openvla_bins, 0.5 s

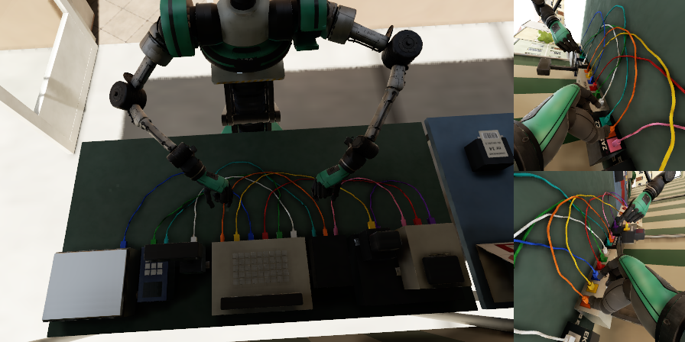R -125 113 1023, 3 89 46, 100 -4 1, 24, tips 15 19 124, 15 74 125, 6 44 74, -10 40 66, -21 39 59. L 232 92 1024, 4 86 51, 100 -5 0, 25, tips 15 -19 124, 15 -75 125, 7 -43 74, -10 -41 66, -21 -39 59. Base. Camera 1099, -2 -37 -93

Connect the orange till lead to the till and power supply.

123 53 103 128 128 128 65 128 128 128 128 128 128 128 128 128 128 128 128 128 128 128 123 52 102 128 128 128 66 128 128 128 128 128 128 128 128 128 128 128 128 128 128 128 128 128 128
